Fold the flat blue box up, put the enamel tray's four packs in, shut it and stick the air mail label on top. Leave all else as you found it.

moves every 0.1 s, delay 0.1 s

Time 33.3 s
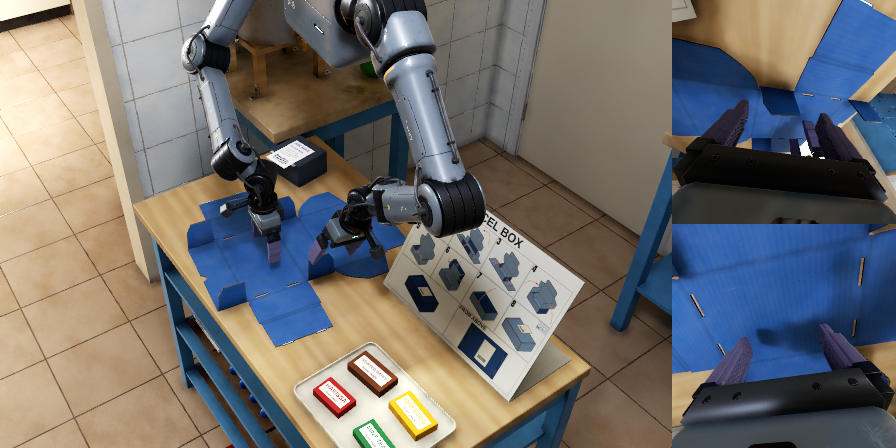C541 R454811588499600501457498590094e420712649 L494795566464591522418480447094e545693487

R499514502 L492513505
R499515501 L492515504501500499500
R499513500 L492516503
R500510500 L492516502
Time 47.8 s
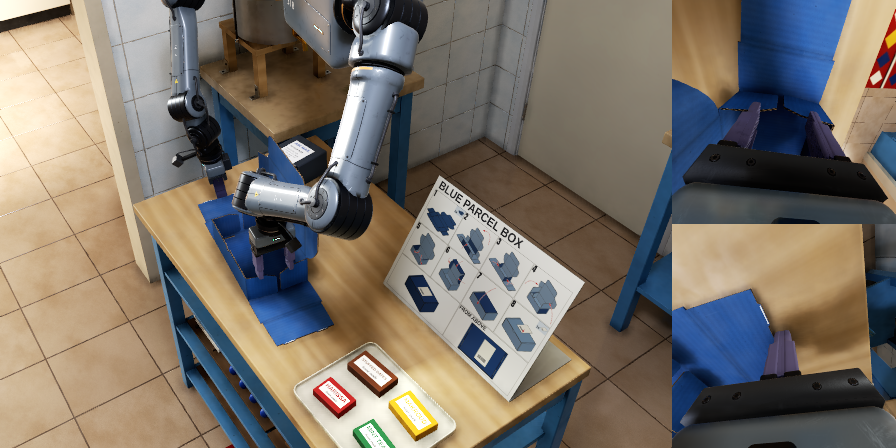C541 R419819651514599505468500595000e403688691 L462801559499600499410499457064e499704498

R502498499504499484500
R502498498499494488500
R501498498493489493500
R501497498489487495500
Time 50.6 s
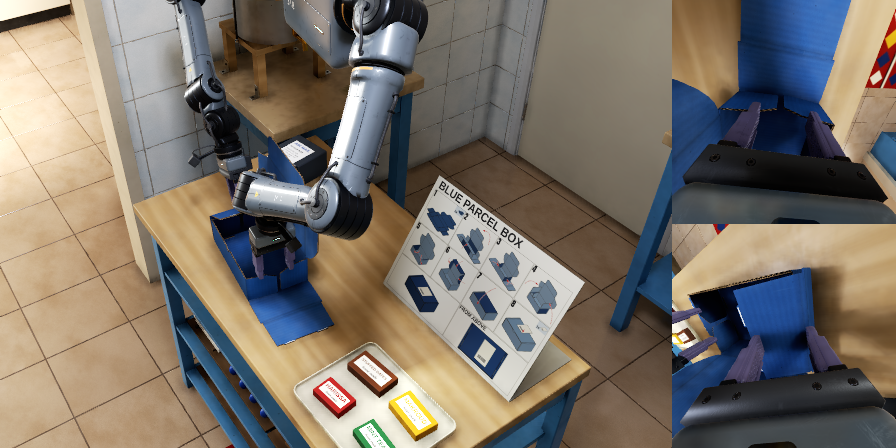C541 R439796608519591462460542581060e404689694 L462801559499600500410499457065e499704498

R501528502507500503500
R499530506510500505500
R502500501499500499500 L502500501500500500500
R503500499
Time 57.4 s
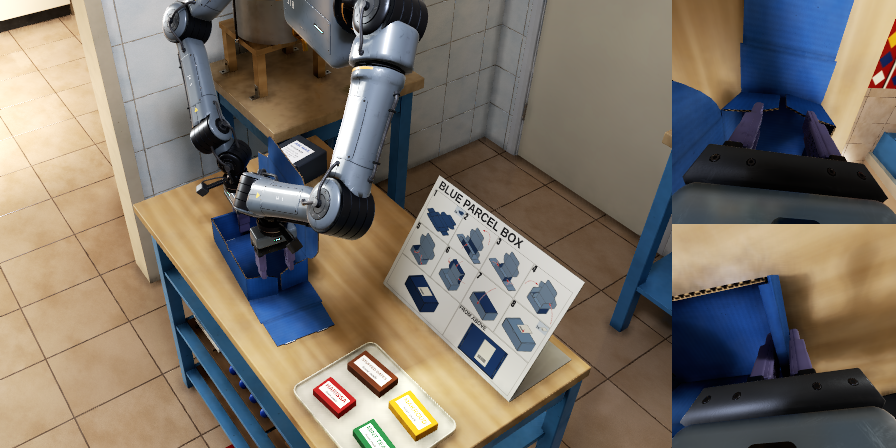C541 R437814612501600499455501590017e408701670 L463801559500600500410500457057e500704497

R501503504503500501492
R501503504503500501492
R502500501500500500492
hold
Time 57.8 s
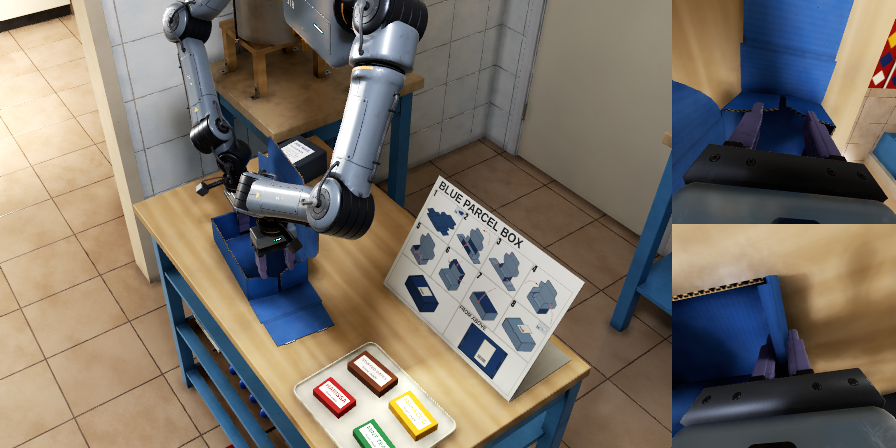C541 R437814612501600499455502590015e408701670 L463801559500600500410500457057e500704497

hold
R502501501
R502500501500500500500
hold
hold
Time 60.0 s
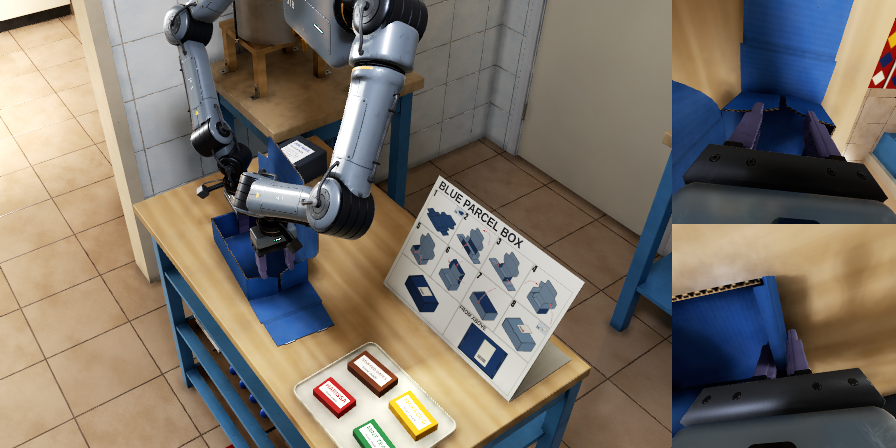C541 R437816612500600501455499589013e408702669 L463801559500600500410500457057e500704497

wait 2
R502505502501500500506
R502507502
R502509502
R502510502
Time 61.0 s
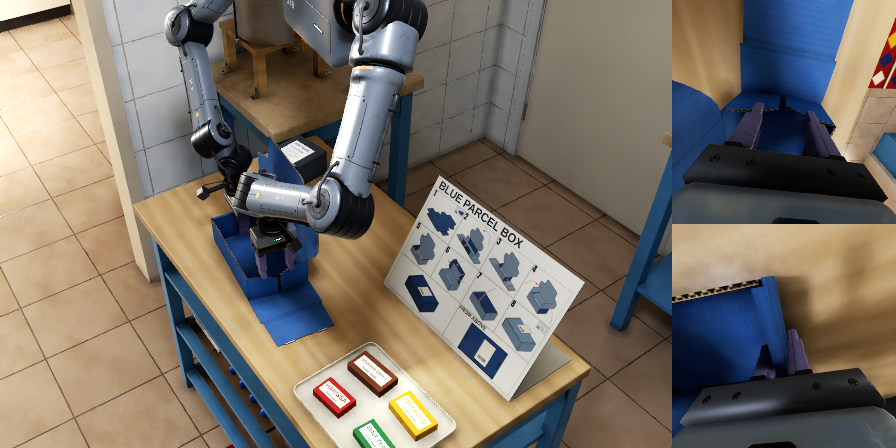C541 R437817612500600501455499589014e409703668 L463801559500600500410500457057e500704498

hold
hold
hold
hold
L506502502
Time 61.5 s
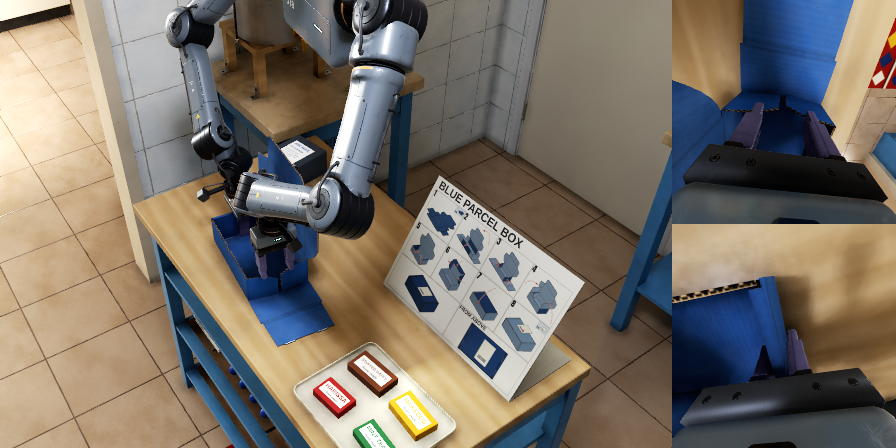C541 R437818612500600501455499589014e409703668 L463801559500600500410500457057e500704497

L507494499500502500460
L508486488500510500460
L507481473500520500460
L510487467500527500460
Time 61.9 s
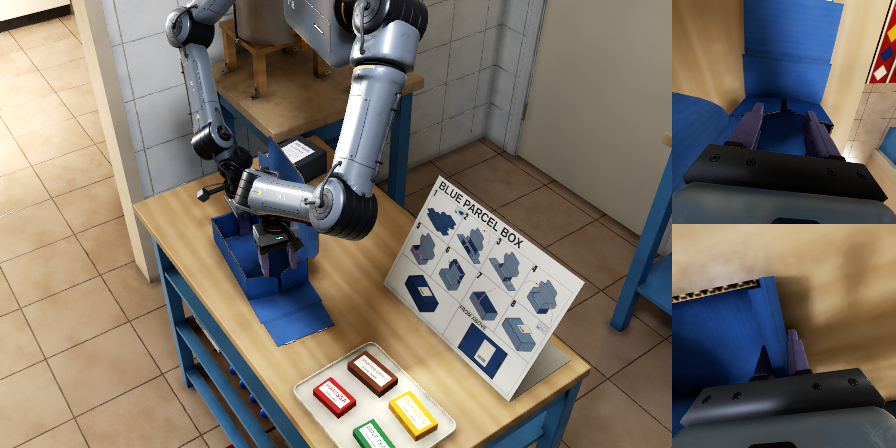C541 R437818612500600501455499589014e409703668 L465797555500600500406500467049e501702495

L515495467500530500460
L517501468500531500473
L517503469500531500500
L517504469500531500500
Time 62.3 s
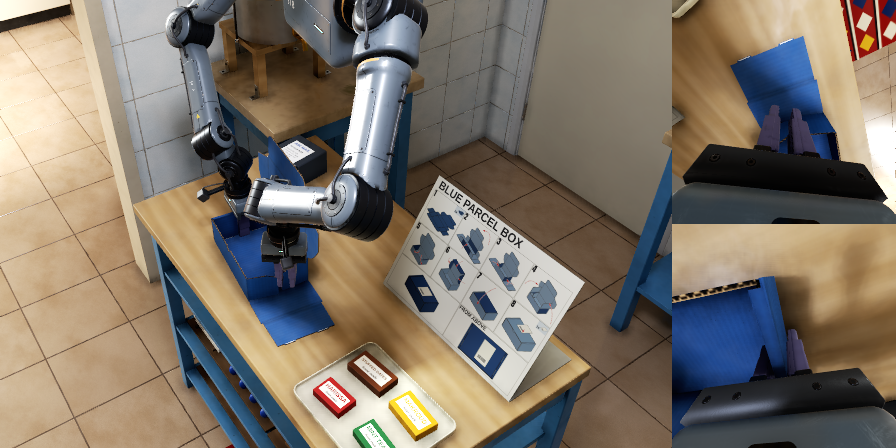C541 R437818612500600501455499589014e409703668 L470795543500600500400500506016e506692484

L517506469500531500500
L518510471500531500500
L517515473500531500500e508487491
L515522477500531500500
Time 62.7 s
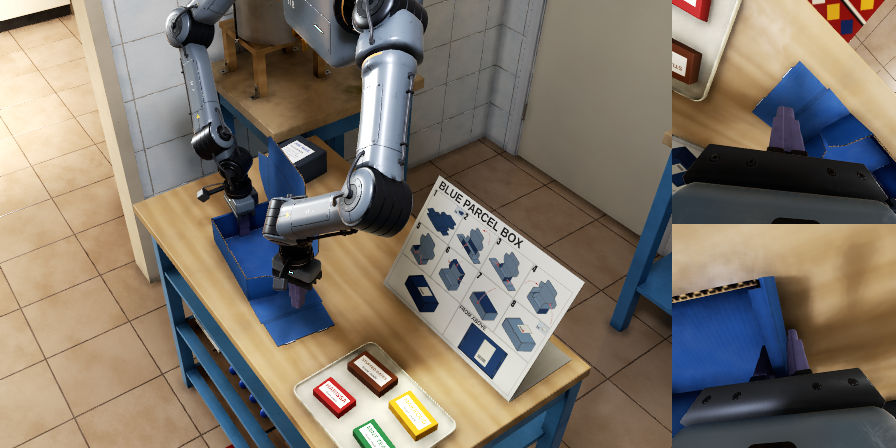C541 R437818612500600501455499589014e409703668 L478799528500600500417500555000e513684477

L512527482500530500500
L511530489500521500500
L508528493500511500500
L506517496
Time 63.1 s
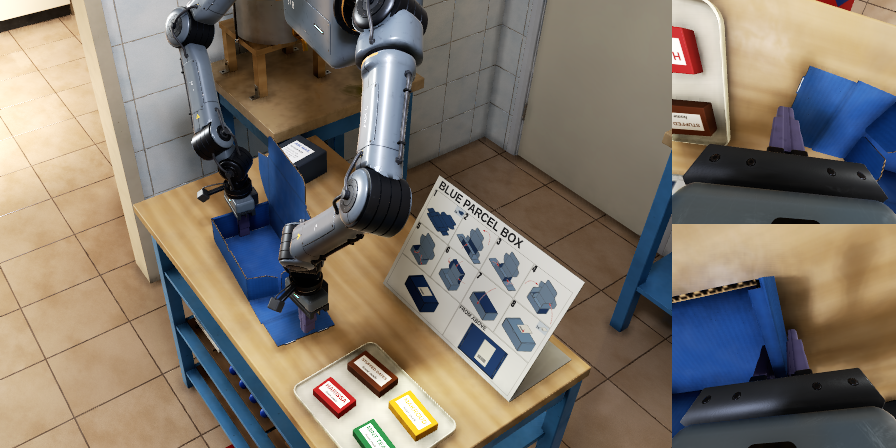C541 R437818612500600501455499589014e409703668 L482809521500600500441500581000e513684477

L503506499
hold
L501500500
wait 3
L502500500
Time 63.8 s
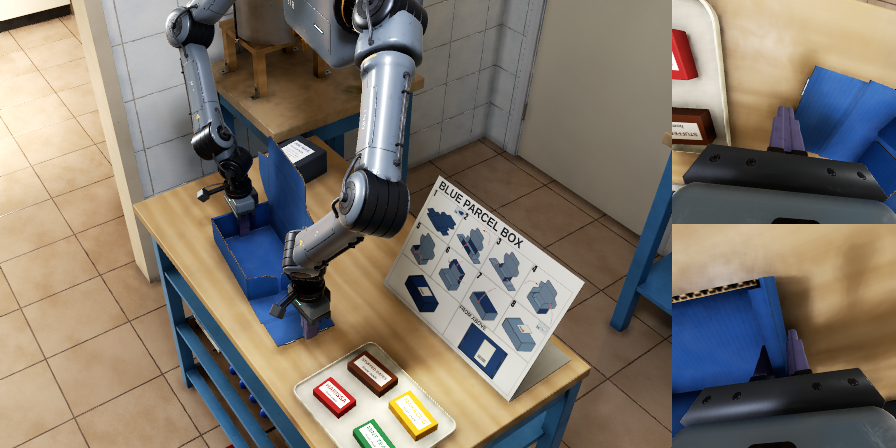C541 R437818612500600501455499589014e409703668 L483813520500600500444500583000e513686478

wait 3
L502510499
L502518499
L501515501
L500509502
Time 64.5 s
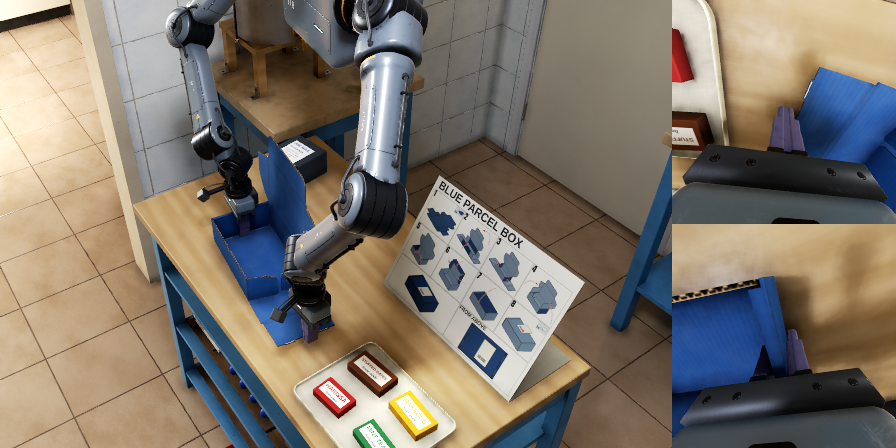C541 R437818612500600501455499589014e409703668 L483817520500600500444500583000e512688480

L500505502
L500502504
L499502506
L498502508501500499500
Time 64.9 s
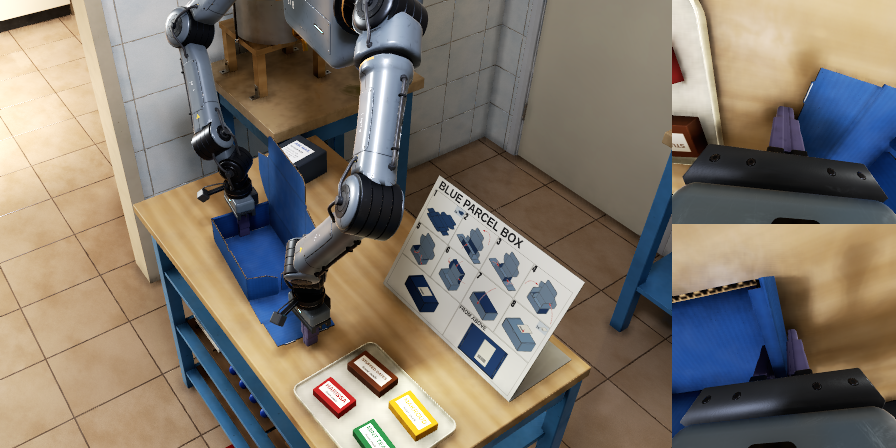C541 R437818612500600501455499589014e409703668 L483819520500600499444501583000e511690481

L497502509504500496500
L498501507508500491500
L499501506510500488500
L500500504511500486500
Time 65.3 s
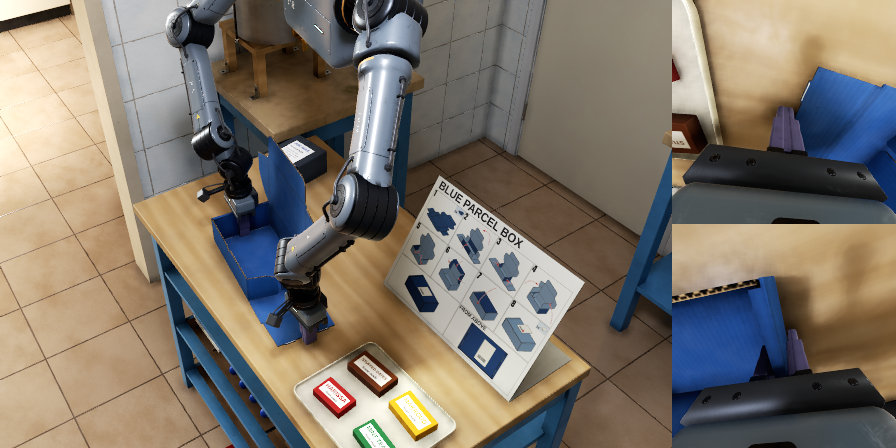C541 R437818612500600501455499589014e409703668 L483819522508600504444501583000e508690482

L500500505511500485500
L500500505511502487500
L500499505511507494500
L499499506511511502500
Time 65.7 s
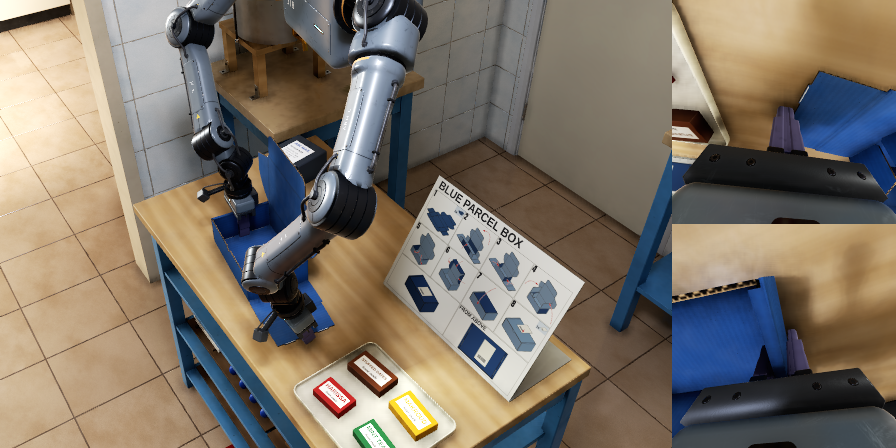C541 R437818612500600501455499589014e409703668 L482818522529594519444500583000e499692486

L499499504510513505500
L498498503510513507500
L498497504511509507500
L498496505512503508500
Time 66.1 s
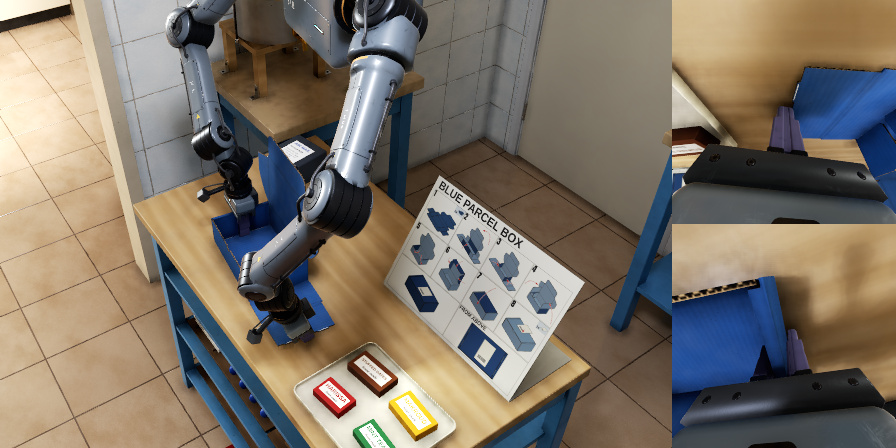C541 R437818612500600501455499589014e409703668 L482818522528592527460485590000e499691485

L498494505510498512500
L498490506507496517500e534485483
L497488507505493519500
L496487509504491518500
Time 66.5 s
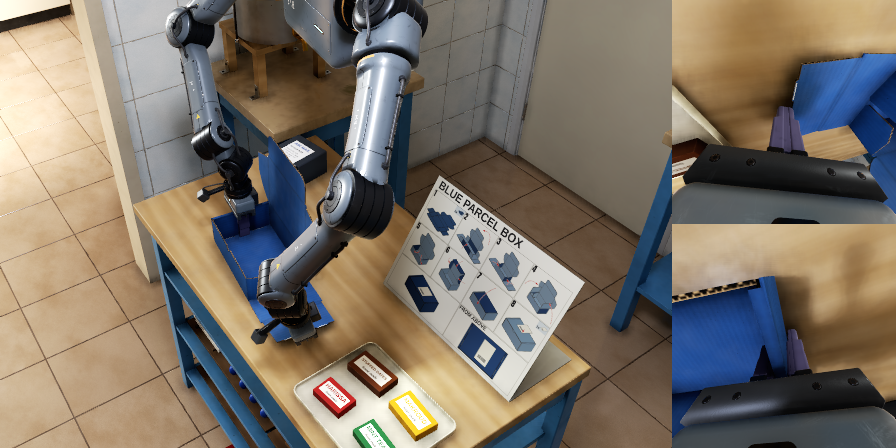C541 R437818612500600501455499589014e409703668 L482815523512591539464467587000e508687480

L495483511501490515500
L493479514498490512500
L491472519498493508500
L490467525499497504540
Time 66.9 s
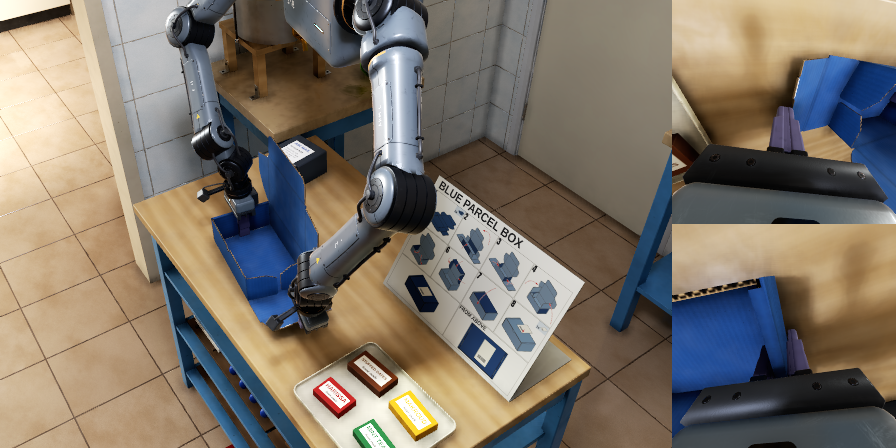C541 R437818612500600501455499590014e409703668 L480808526486591539460459582000e524681475

L488468528500500502540
L488471529501500501540
L487477528501500500540
L487484528500500500540
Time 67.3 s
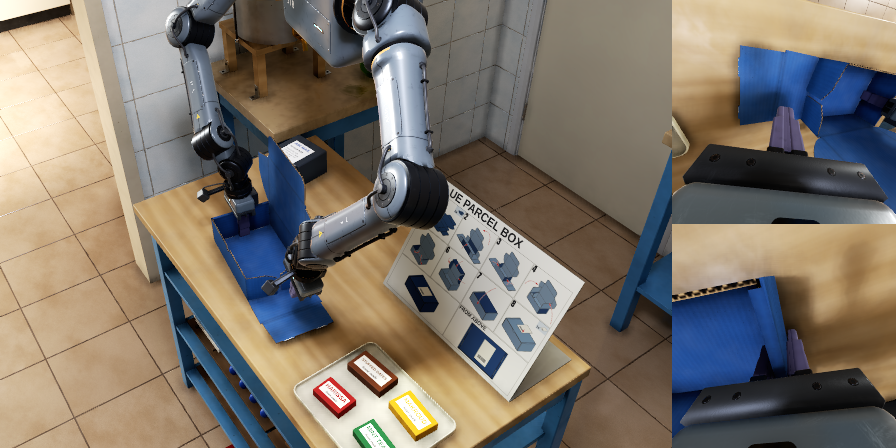C541 R437818612500600501455499590014e409703668 L474794537481591537460458581000e526677473

L487492529500500500540
L487498529500500500540e479513506
L487504529500500500530
L487509528
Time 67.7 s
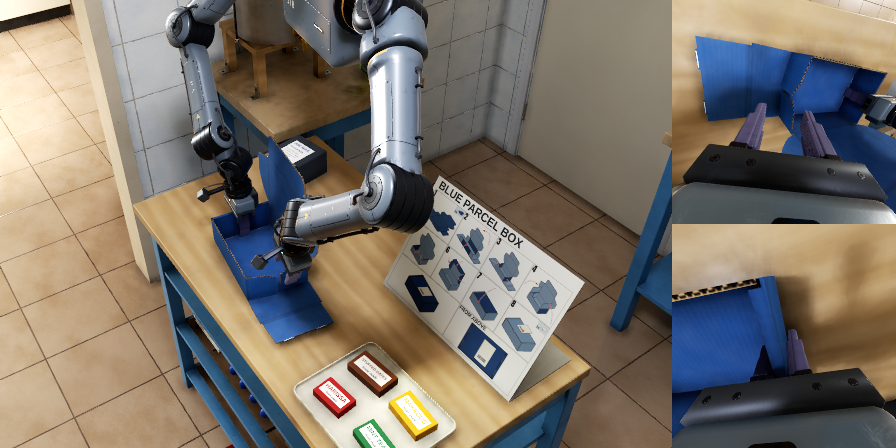C541 R437818612500600501455499590014e409703668 L469790548481591537460458581049e520681475

L489513526
L489515523500500500488
L492517518500500499500
L495518512498500499500
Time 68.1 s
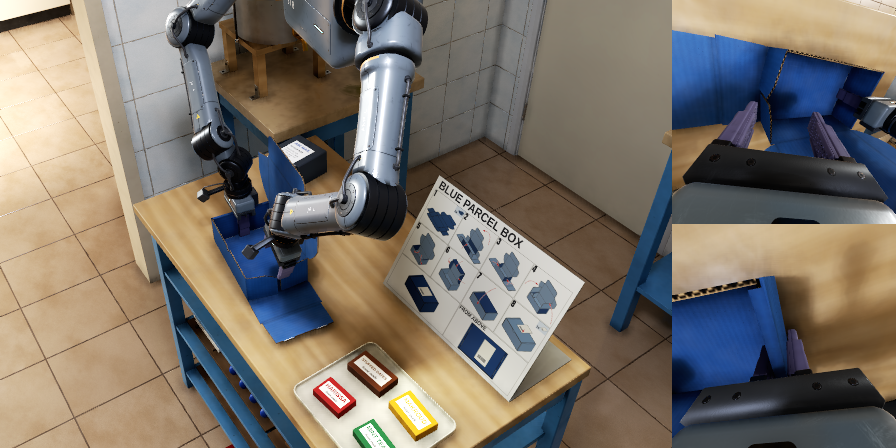C541 R437818612500600501455499590014e409703668 L463795561481591537460458581072e511690481

L498519507496500498500
L500518504494500497500
L500514500491500496500
L502509498488500494500
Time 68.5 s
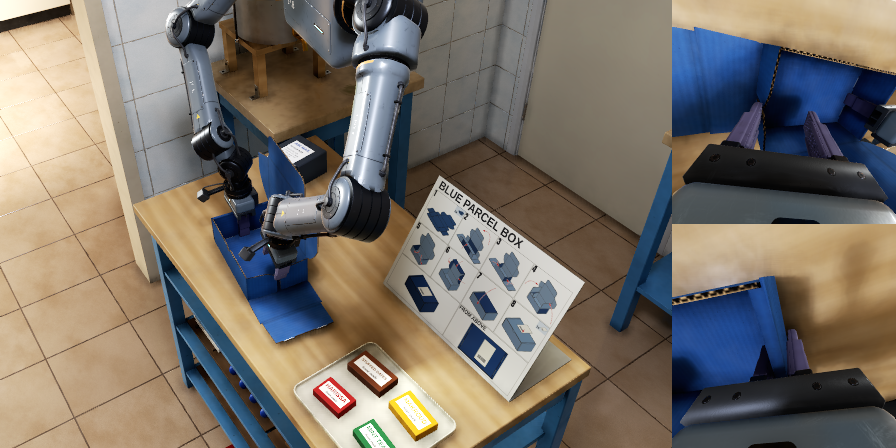C541 R437818612500600501456499590014e409703668 L461803565484593532459464584060e505696487

L502511498484500491500
L501515500481500490478
L502516499483500492500
L504516495488500495500
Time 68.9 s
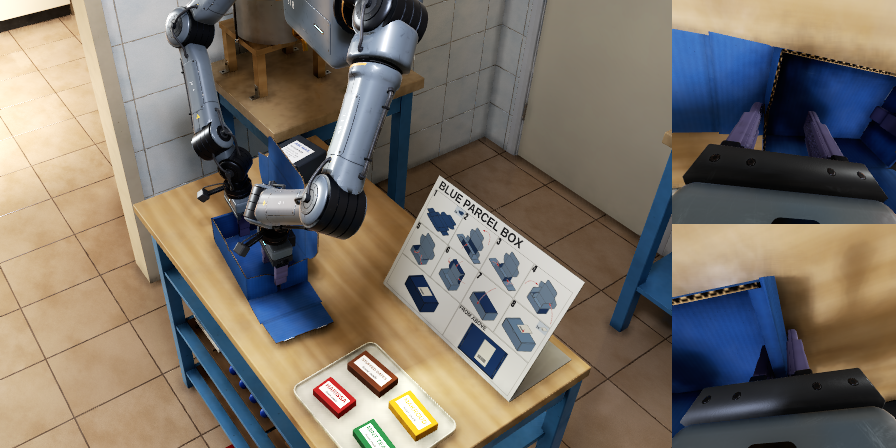C541 R437818612500600501455499590014e409703668 L461809565495599511456488589060e495702497

L504515493494500497500
L504513494498500499470
L505508494499500499500
L505502493498500499491
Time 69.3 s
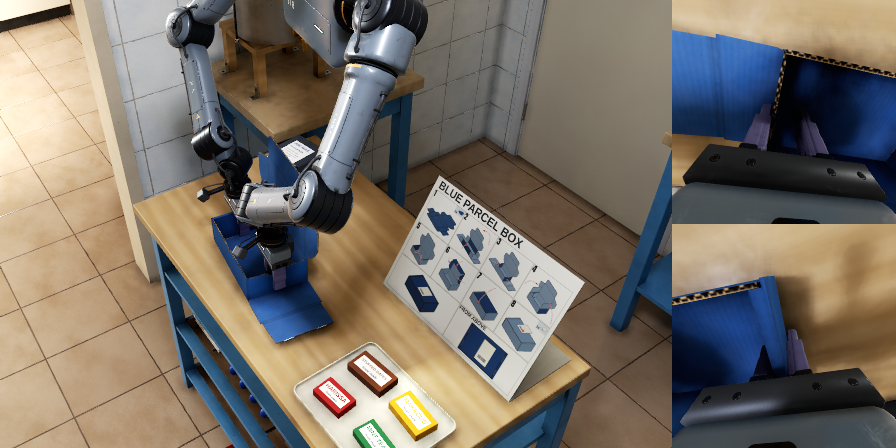C541 R437818612500600501456499590014e409703668 L462815563500600499456500590029e491705503

L505498493498500499500
L505498493499500499480
hold
hold
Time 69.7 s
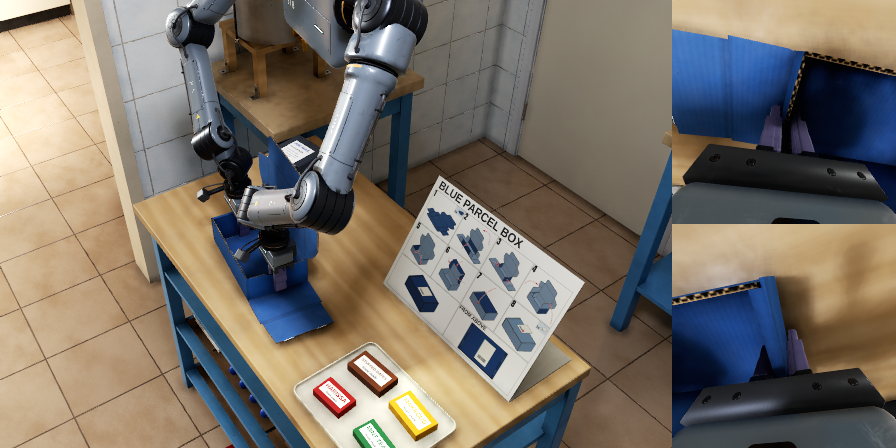C541 R437818612500600501456499590014e409703668 L463815560501600497456503590008e492705502

hold
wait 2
L501500499499500500517
hold
hold
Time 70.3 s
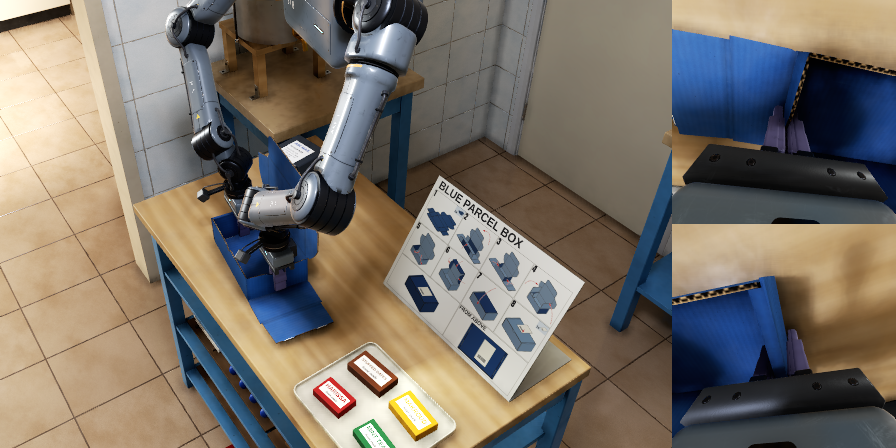C541 R437818612500600501456499590014e409703668 L463815560501600498456502590007e492705502

hold
hold
hold
L502486500501500500500
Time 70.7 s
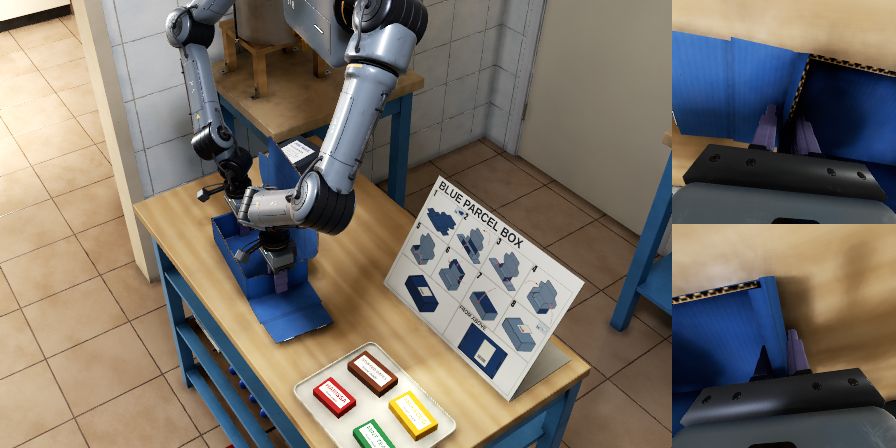C541 R437818612500600501456499590014e409703668 L463815559501600497456503590024e492705502

L502461500502500500500e501485482
L505450489503500501476
L512458472503501502500
L522476457503500501500
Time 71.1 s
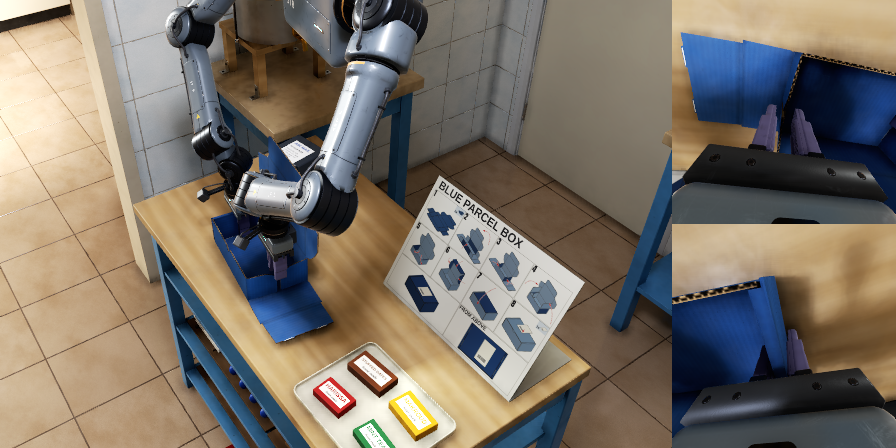C541 R437818612500600501455499590014e410703667 L464801558500600500456499590024e494699495

L526493450504500501500
L528504447504500502500
L528508445504500502500
L525519452504500502500
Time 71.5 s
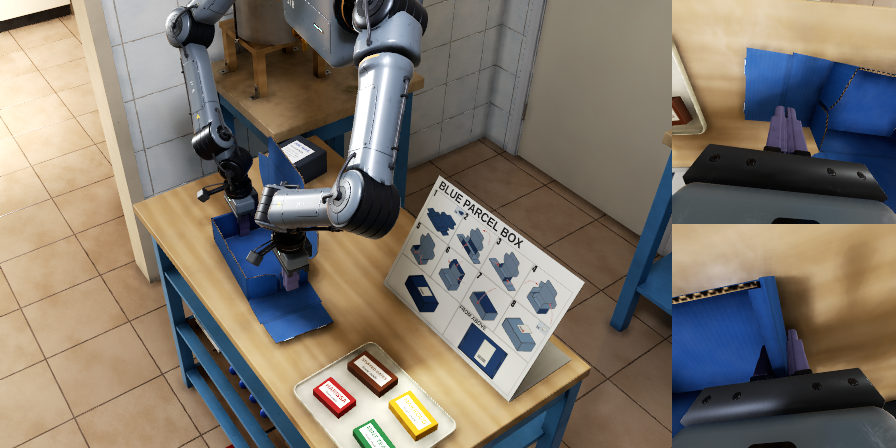C541 R437818612500600501456499590014e409703668 L472795540498600505456495590003e511686479

L518536464504500502500
L512545479503501502500
L506542490502501502500
L502531498
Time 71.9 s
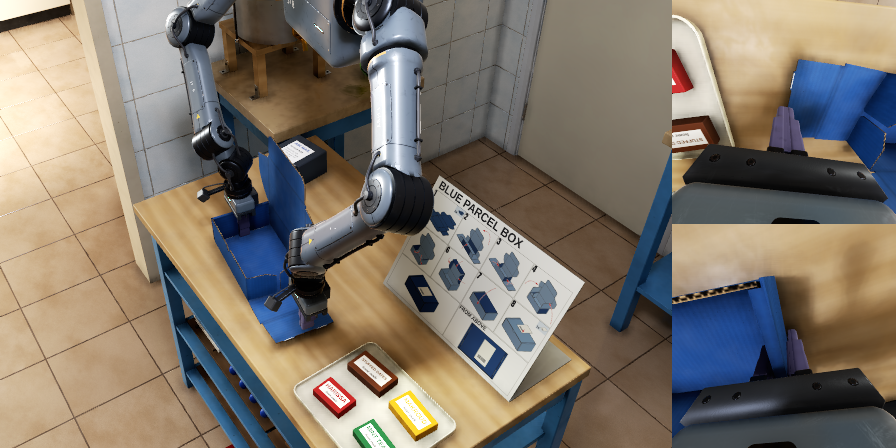C541 R437818612500600501456499590014e409703668 L482810521495599511457488589000e521684477

L501518502
L500508503500499500500
L499504505e494503502
L499501505503500501500
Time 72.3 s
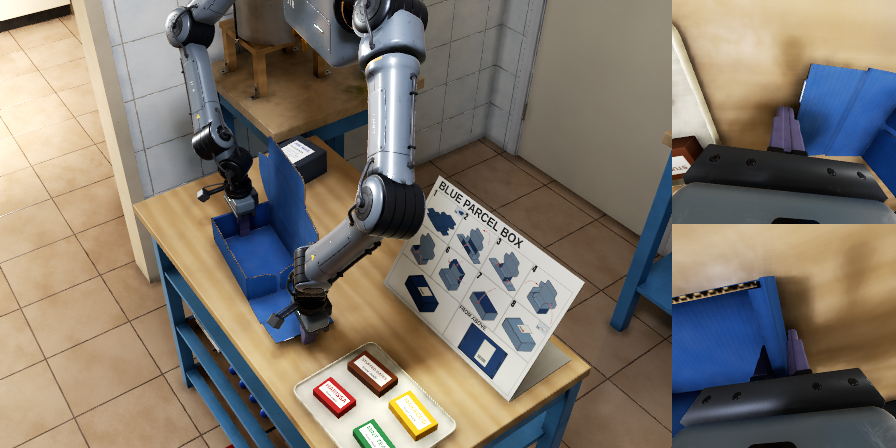C541 R437818612500600501456499590014e409703668 L482819521494599512457487589000e519689480

L498501506508500504500
L499500505512500506500
L498499506514500507500
L498496508514500507500
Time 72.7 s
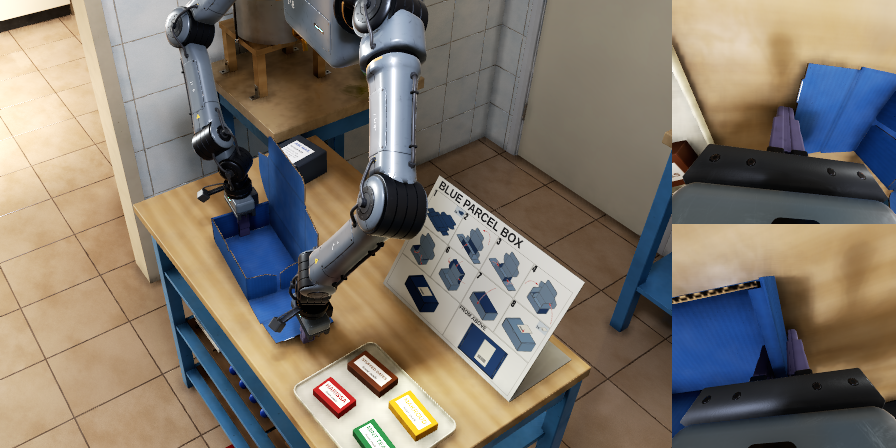C541 R437818612500600501456499590014e409703668 L481819522489597522458476587000e520688479

L498491506511500505500
L498487507508500504500
L497486508505500503500
L497484509503500502500
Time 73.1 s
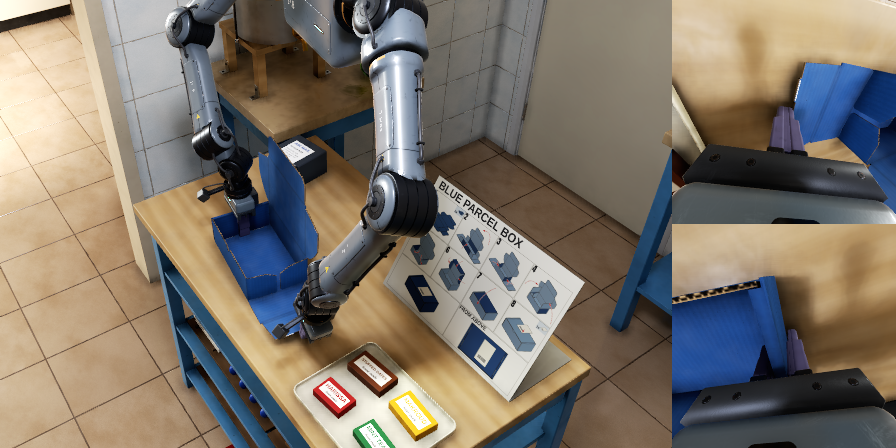C541 R437818612500600501456499590014e409703668 L480815524482591537460459582000e524686478

L496480511503501501500
L494475515503501501500
L492469520504500501500
L490469523504500502500
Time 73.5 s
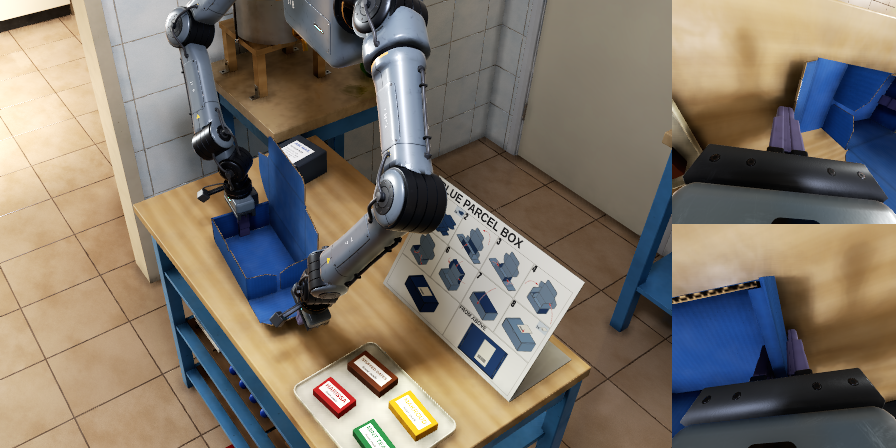C541 R437818612500600501456499590014e409703668 L478807528480589541461455580000e527681475

L488475525503500502500
L487482528
L486487530500500499500
L487491529498500499540e483508503
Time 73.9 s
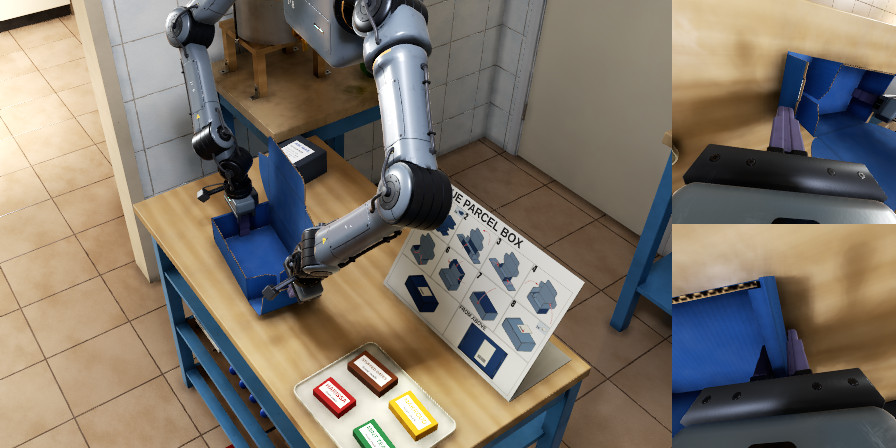C541 R437818612500600501456499590014e409703668 L473796538478587544462451578000e527679474

L488495526497500498540
L490498523496500498540
L491501521496500498540
L493503517497500498540
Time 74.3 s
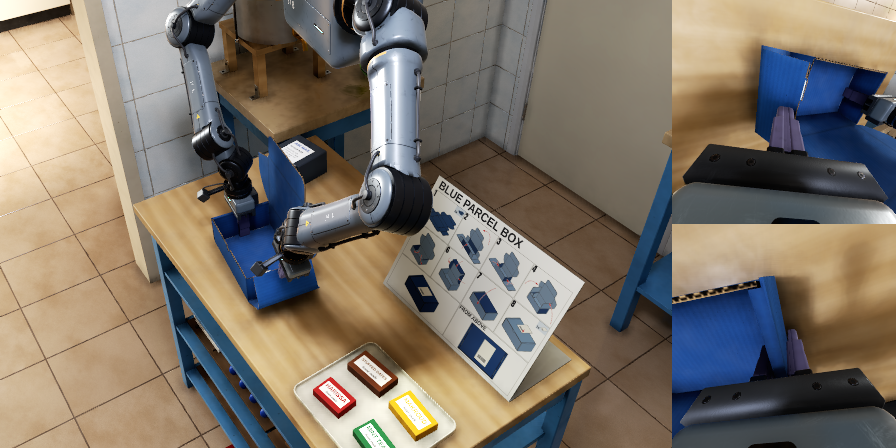C541 R437818612500600501455499590014e409703668 L468793550480589540461455580000e520683476

L495505513499500499540
L497505510500500500540
L498505507500500500540
L499503504500500500540
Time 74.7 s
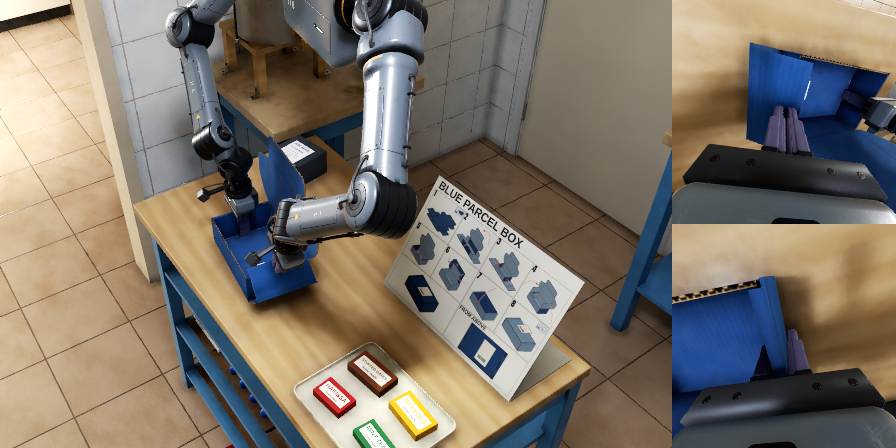C541 R437818612500600501455499590014e409703668 L465795556481591538460458581013e515688479

L500502502500500500540
L501501500500500500530
hold
hold
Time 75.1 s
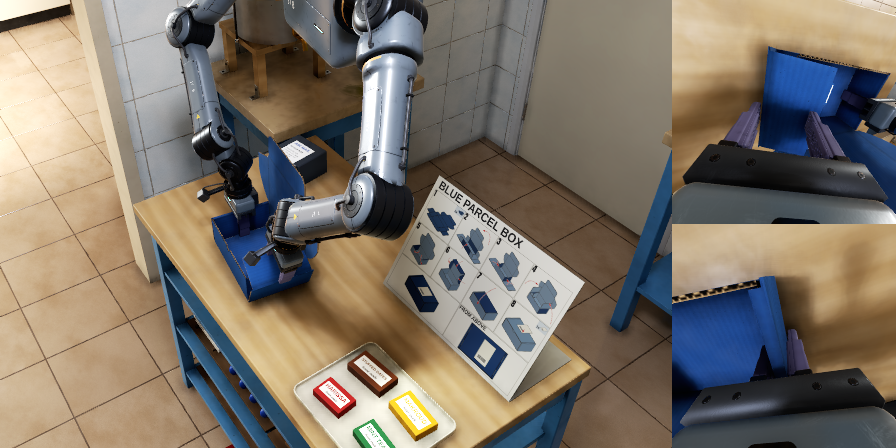C541 R437818612500600501456499590014e409703668 L464796557481591538460458581071e514689480

hold
L503503497
L504505495500500500514
L503504496
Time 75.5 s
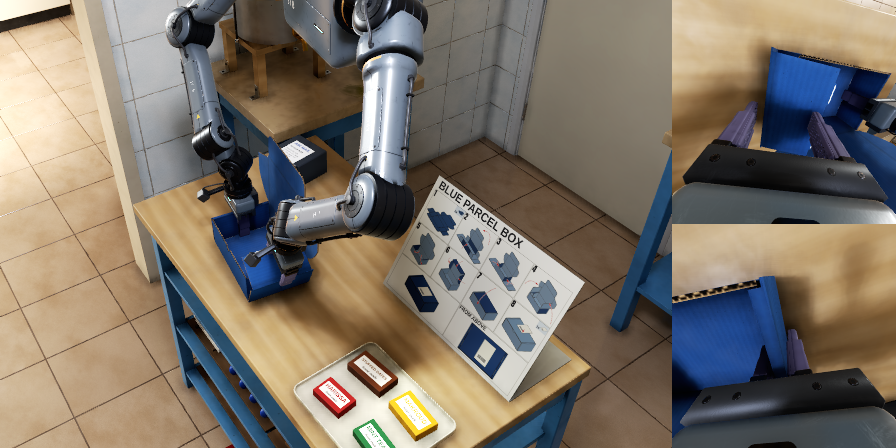C541 R437818612500600501456499590014e409703668 L465796556481591538460458581079e515689480

hold
L501501500
hold
L500505502502500501500
L499509504505500502500
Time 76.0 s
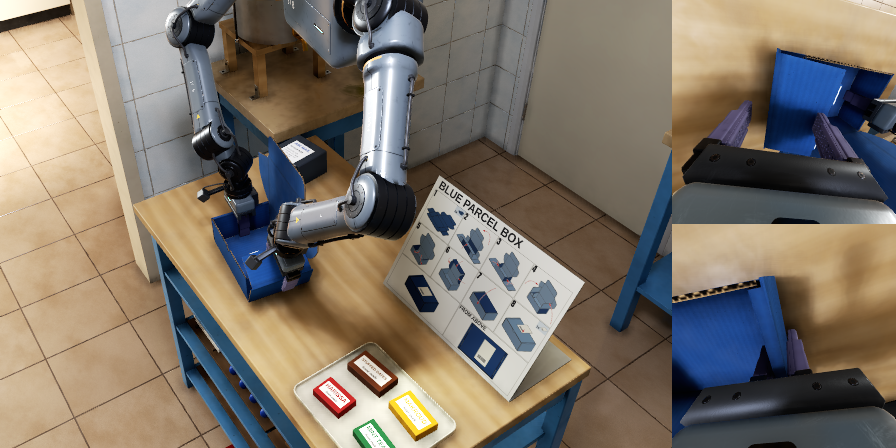C541 R437818612500600501456499590014e409703668 L465797555481591538460458581086e515689480

L499510505505500502500
L499508505504500502476
L499505503
hold
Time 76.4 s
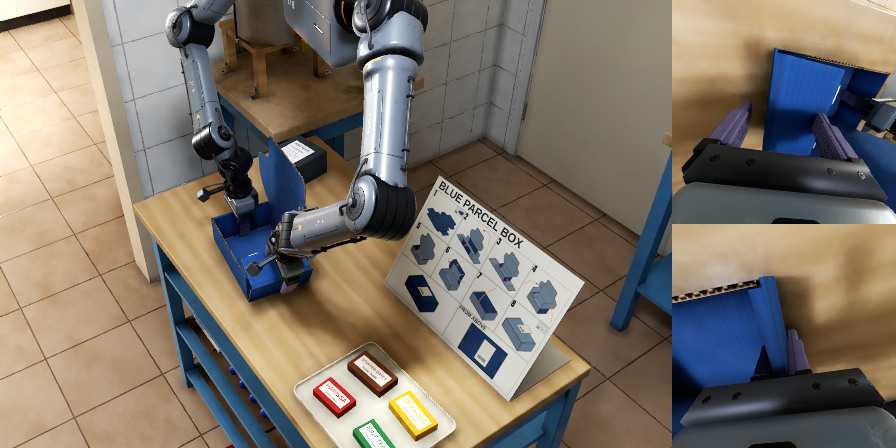C541 R437818612500600501456499590014e409703668 L464801558478587544462451578086e516691481

L501501500
hold
hold
L501500502
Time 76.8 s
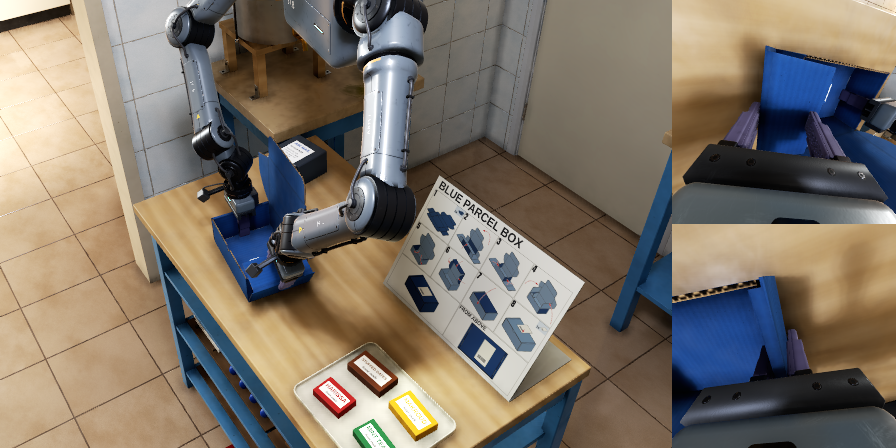C541 R437818612500600501456499590014e409703668 L464801558478587545462450578062e515691481

L498500507498500499500
L495501513497500498500
L494502516495500497500
L494504514493500497500
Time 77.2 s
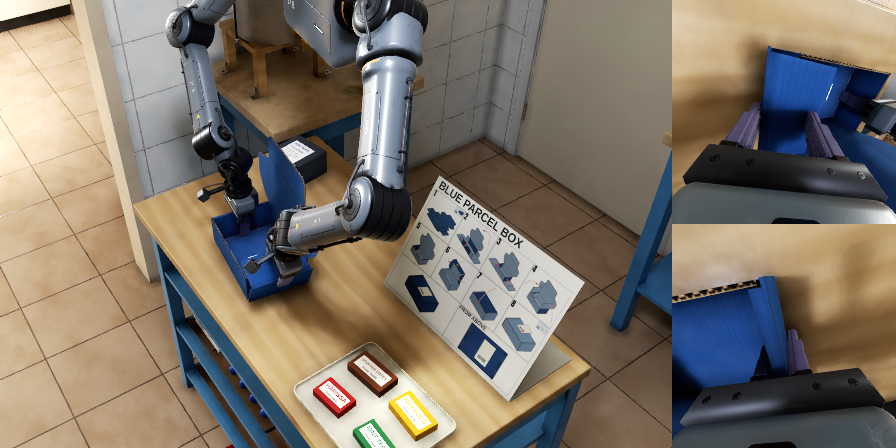C541 R437818612500600501456499590014e409703668 L463801559479588543462452579062e513693483

L496509510489501494500
L499514506484500491500
L500516504479500490500
L501517500477500489476
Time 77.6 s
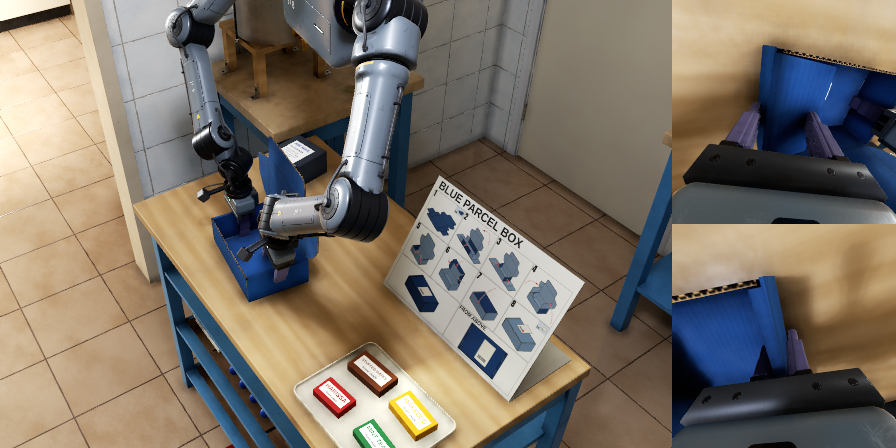C541 R437818612500600501455499590014e409703668 L460805565487595527458470586062e504698489

L502517497482500491500
L504517494488500494500
L506517492
L505515493497500499500
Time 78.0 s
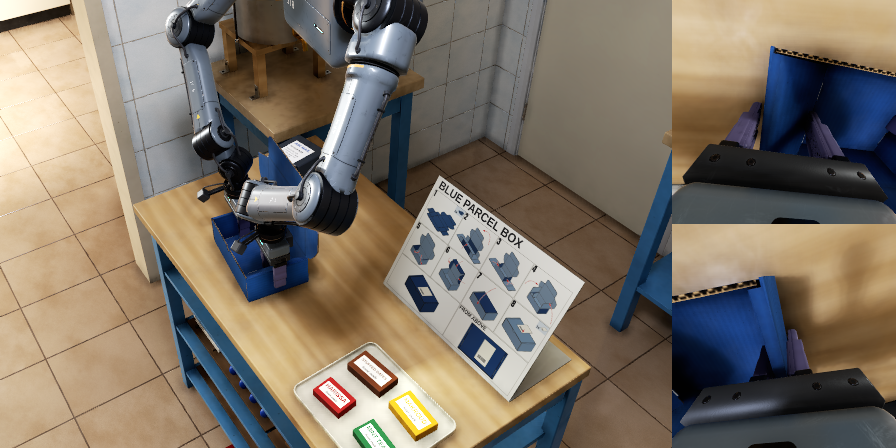C541 R437818612500600501455499590014e409703668 L461812564499600502456498590062e492705502

L505509492498500499473
L505502493498500498479
L505499494
L505500492498501499490
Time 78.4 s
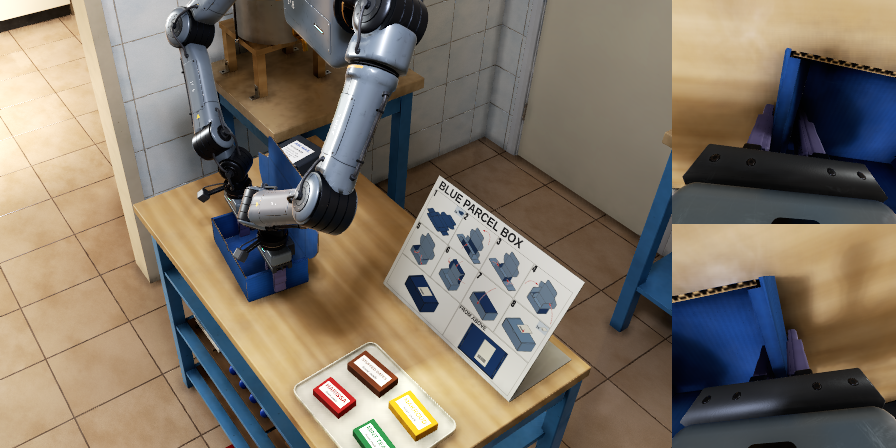C541 R437818612500600501456500590014e409703668 L462815562500600500456500590029e493706503

L505500493497501498490e496498501
L504500495497500498490e495499503
L503501497497500499491
L502501497498500499492
